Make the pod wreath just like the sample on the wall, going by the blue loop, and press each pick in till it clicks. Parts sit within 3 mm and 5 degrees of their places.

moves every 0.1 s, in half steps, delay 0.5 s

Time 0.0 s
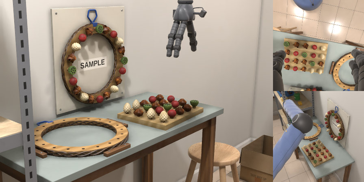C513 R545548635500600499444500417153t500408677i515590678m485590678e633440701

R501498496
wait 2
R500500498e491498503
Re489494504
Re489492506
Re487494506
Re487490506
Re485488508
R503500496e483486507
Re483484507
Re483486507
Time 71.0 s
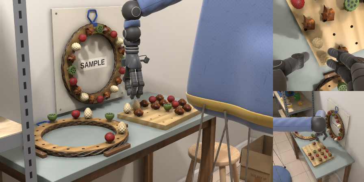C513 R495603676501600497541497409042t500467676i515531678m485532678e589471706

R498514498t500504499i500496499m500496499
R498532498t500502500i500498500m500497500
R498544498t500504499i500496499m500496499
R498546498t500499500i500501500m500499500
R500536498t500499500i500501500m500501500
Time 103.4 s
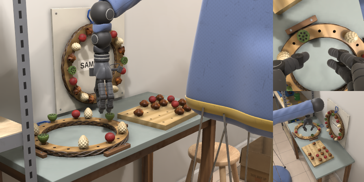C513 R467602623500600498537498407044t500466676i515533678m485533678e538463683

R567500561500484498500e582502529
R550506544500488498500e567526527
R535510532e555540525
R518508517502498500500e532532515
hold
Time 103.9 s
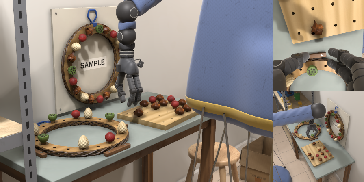C513 R491602646501600497561497421044t500466676i515533678m485533678e565458696

hold
hold
hold
R502498498
hold
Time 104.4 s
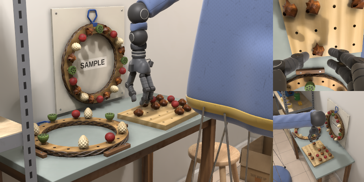C513 R501604656502600497567497426044t500466676i515533678m485533678e582463703

hold
hold
R499514496
R499534496
R498550498
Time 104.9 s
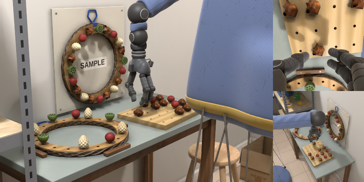C513 R502604656502600498567497426044t500466676i515533678m485533678e582463702

R499554496e495554507
R499540496500500500500e503556509
R501524496e507544507
R502508498e511526506
hold
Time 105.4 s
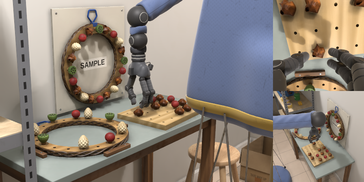C513 R501609656502600498567497426044t500466676i515533678m485533678e581466703

R501498496
hold
hold
hold
hold
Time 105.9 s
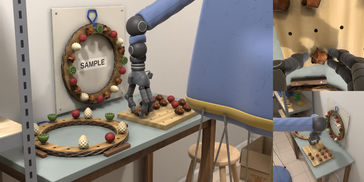C513 R501617656502600498567497426044t500466676i515533678m485533678e580476704

R498496498
hold
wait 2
Rt500505500i500495500m500495500
hold
Rt500505500i500495500m500495500
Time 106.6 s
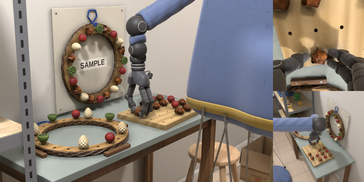C513 R501617655502600498567497426044t500466676i515533678m485533678e580477704

R500498498t500505500i500495500m500495500
Rt500504500i500495500m500495500
Rt500499500i500499500m500495500
Rt500502499i500498499m500498499
Rt500506498i500496498m500497498
R500498498t500508498i500495498m500496498
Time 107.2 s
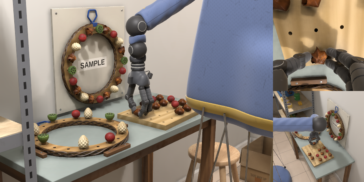C513 R501617655502600498567497426034t500472676i515528678m485528678e580477704

Rt500506498i500496499m500497499
hold
hold
R501490496t500508498i500494499m500494499
R500482498t500511497i500491498m500491498
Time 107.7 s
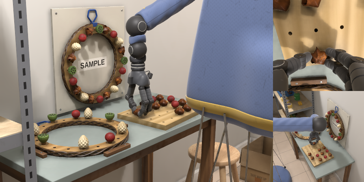C513 R501617655502600498567497426031t500473676i515526678m485526678e580477704

R500474498t500512496i500491497
R501472496t500512496i500490497m500490497
R501468496t500513496
R499462496
R496448489i500490497
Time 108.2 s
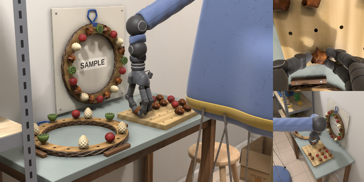C513 R501616655502600498567497426030t500474676i515526678m485526678e580476704

R492440472t500514495m500490497e493464493
R483450439500498500500e462468484
R473468403502496500500i500489497m500489497
R465484379
R460494368502498500500t500515495e393508463
